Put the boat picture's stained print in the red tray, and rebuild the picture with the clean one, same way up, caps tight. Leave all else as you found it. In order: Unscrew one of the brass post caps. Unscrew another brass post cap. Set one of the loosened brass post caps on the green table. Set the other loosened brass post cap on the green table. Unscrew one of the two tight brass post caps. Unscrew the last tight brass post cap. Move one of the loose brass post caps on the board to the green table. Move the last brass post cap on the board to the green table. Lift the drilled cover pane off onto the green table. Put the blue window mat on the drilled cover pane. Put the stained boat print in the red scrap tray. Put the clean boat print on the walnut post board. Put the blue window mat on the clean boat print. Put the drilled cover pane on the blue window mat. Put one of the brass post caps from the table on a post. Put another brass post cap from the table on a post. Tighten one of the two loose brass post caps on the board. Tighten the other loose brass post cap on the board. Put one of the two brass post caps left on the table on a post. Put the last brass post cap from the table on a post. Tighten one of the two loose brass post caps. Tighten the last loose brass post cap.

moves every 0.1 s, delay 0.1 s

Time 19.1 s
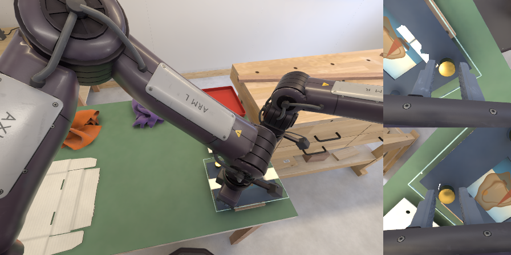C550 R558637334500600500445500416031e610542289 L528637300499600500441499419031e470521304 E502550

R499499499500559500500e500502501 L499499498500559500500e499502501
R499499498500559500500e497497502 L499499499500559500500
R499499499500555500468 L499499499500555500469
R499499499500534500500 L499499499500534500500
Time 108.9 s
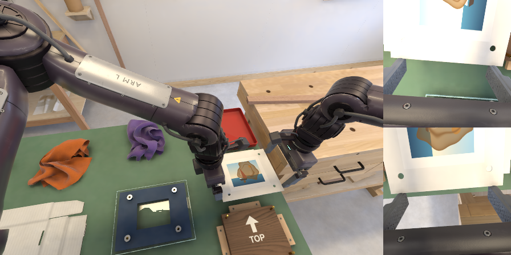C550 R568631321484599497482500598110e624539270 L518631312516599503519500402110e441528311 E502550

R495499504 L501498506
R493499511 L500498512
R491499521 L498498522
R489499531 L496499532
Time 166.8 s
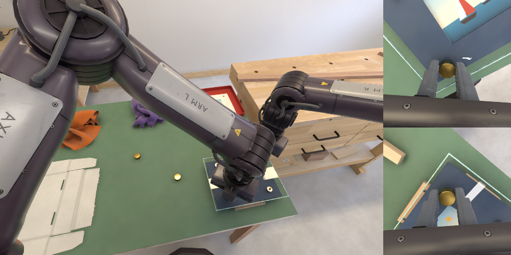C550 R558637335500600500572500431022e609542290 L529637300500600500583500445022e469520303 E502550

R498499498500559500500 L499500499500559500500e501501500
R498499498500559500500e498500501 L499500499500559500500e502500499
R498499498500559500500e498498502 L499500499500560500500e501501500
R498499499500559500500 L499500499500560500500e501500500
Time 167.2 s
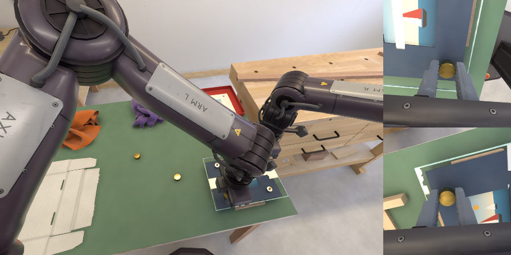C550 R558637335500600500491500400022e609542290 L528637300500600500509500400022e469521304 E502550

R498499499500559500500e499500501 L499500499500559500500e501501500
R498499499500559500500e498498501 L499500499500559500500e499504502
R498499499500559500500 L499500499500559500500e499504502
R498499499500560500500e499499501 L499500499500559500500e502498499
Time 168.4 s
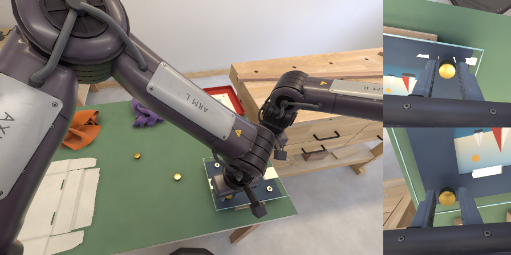C550 R557637335500600500402500480031e609541290 L529637300500600500407500463031e470520303 E502550

R499499499500441500500e498492501 L499499499500441500500
R499499499500441500500 L499500499501441500500
R499499499500440500500e496490502 L499500499501441500500
R499500498500440500500 L499499499500441500500
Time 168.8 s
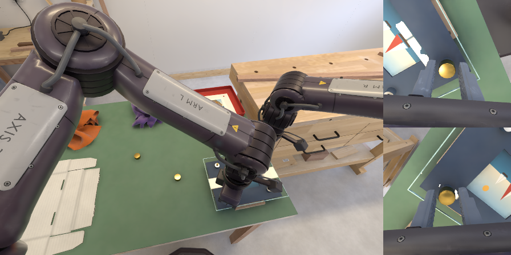C550 R558637334500600499454499411031e608538290 L529637300500600500470500405031e466528308 E502550

R499499499501441500500e494489502 L499499499500440500500
R499499499500441500500 L499500499500441500500
R500499499500441500500e497498502 L499500499501441500500
R500499499500441500500 L499499499501441500500e498507502
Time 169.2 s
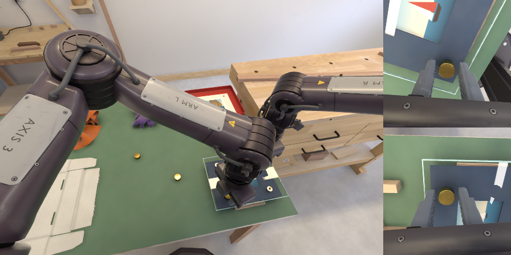C550 R558637334500600499551500414031e606533291 L529637300500600500565500424031e462539311 E502550

R500499499500441500500e500503501 L499499499500441500500e500503501
R499499499501441500500 L499499499500441500500e500501500
R499500499500441500500e500502501 L499500499500441500500e500503500
R499499500500441500500 L499500499500441500500e500499500
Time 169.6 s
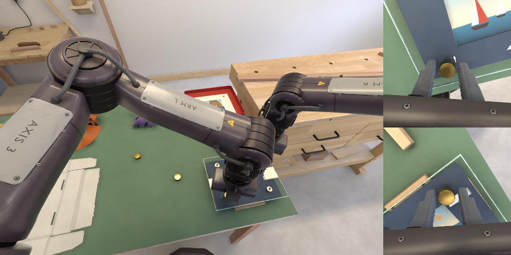C550 R558637334500600500597500474031e606533291 L528637300500600500600500492031e462539311 E502550

R499499499500441500500e499500501 L499499499500440500500e501499500
R499499499500440500500e501504500 L499499499501441500500e502499500
R499499498500440500500 L499500498501441500500e501503500
R499499499500441500500e500502501 L500499499500441500500e500502500
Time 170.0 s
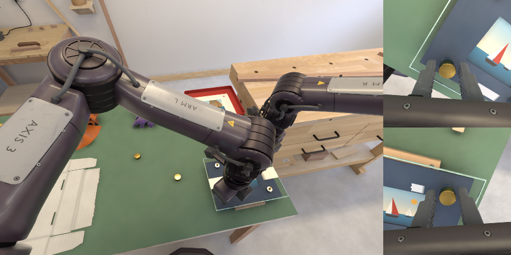C550 R558638334500600499580500560031e606533291 L529637300500600500569500573031e462539311 E502550

R499499499500441500500 L499499499500441500500e500499500
R500500499500441500500e500502501 L499499499500441500500e500501500
R499499499501441500500 L499500499500441500500e500499500
R499499499500441500500 L499500499500440500500e499504501
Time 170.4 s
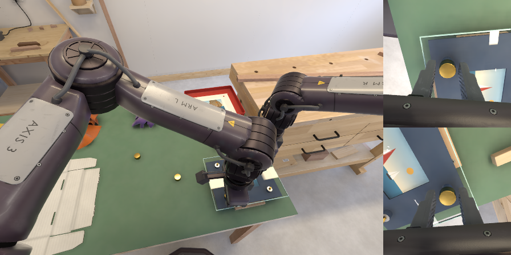C550 R558637334500600500504500600031e606533291 L529637300500600500487500599031e462540311 E502550

R499498499500445500469 L499499499500444500469
R499499499500466500500 L499499499500466500500
R499500499500488500500 L499500499500488500500
R499499499500498500500
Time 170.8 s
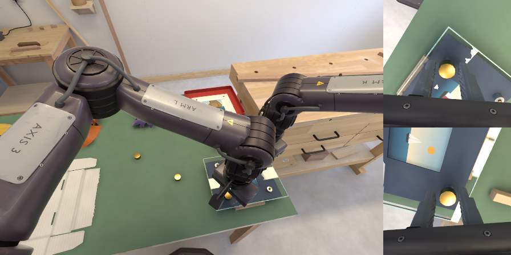C550 R558638334500600500443500582024e605530291 L529638300499600500430500571031e461543312 E502550

hold
L499499499
hold
hold
R499499499500525500500 L499499499500525499500e502489498
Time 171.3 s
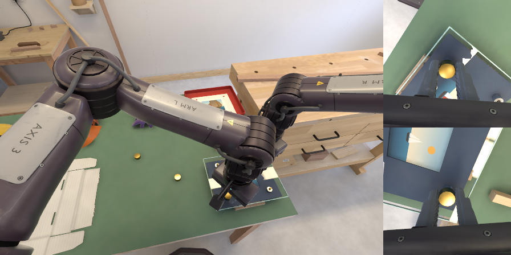C550 R558638334500600500443500582022e605530291 L529638300499600500429500571022e461543312 E502550

R499499499500550500500 L499499499500550499500
R499499499500558500500 L499499499500559500500
R499499499500559500500 L499499499500559500500e507482495
R500499499500559500500 L499499499500559500500
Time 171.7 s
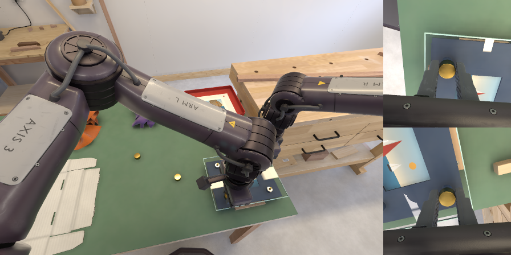C550 R558638334500600500520500598022e607535290 L529638300500600500503500600022e463535310 E502550

R499499499500559500500 L499499499500559500500
R499499498500560500500 L499499498500559500500e507482493
R499499498500560500500 L499499498500559500500
R499499498500559500500 L499499498500559500500e509482491
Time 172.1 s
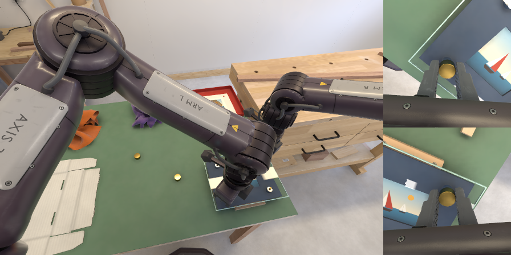C550 R558638334500600500584500555022e609539290 L529638300500600500573500569022e466529308 E502550

R499499498500559500500 L499499498500559500500
R499499498500559500500e500506501 L499499498500560500500e507488493
R499499498500559500500e498498502 L499499498500560500500e504494496
R499499498500559500500 L499499499500559500500e502498498
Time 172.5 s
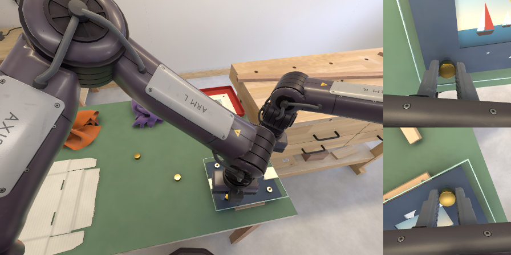C550 R558638334500600500595500469022e610542289 L529638300500600500599500486022e469522304 E502550

R498499498500559500500e499503501 L499499499500559500500e500503501
R498499498500559500500e498498502 L499499499500559500500e499504502
R498499498500559500500 L499499499500559500500e502499499
R498499498500560500500e499503501 L499499499500559500500e502499499
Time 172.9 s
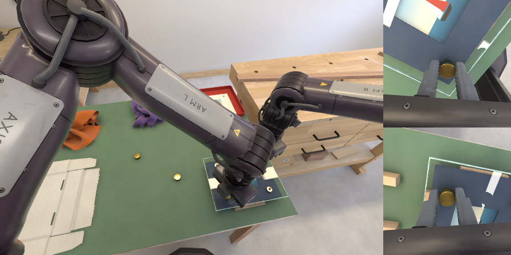C550 R558638334500600500536500407022e609542290 L529638300500600500551500414022e469522304 E502550

R498499498500560500500e498498502 L499499499500559500500e501501500
R498499499500559500500 L499499499500560500500e502500499
R498499499500559500500e499502501 L499499499500560500500e501501500
R498499499500559500500e499498501 L499499499500559500500e500504502
